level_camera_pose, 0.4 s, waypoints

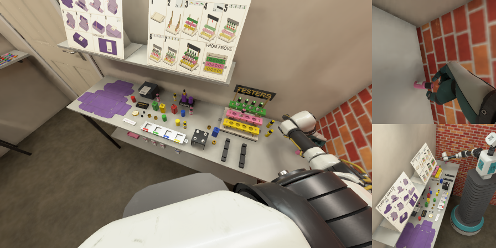R 661 642 282, 10 87 -49, 98 0 20, 18, tips 15 24 125, 15 70 125, 6 44 74, -10 40 66, -22 39 60. Base. Head -14 55. Camera 711, 0 82 57, 100 0 0
R665660320510587451598500520018t500500500i500500500m500500500r500500500l500500500 B500500500 E500500

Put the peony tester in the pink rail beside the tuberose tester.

R665663320510587451598500521018t500499500i500500501l501500499
